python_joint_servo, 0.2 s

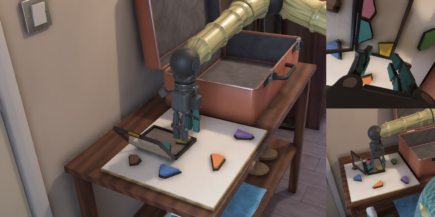R joints 106 33 73 105 101 79 -92, 715 -49 72, 1 0 -100, -32 -95 0, 52. Torso joints 439. Camera 407 978 748, 30 -82 -48, -95 -31 -7
arm.servo_j([1.856, 0.581, 1.282, 1.838, 1.759, 1.383, -1.612])
arm.gripper.move(0.052)
torso.move(0.439)

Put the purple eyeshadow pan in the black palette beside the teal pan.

arm.servo_j([1.875, 0.663, 1.278, 1.975, 1.747, 1.383, -1.519])
arm.gripper.move(0.053)
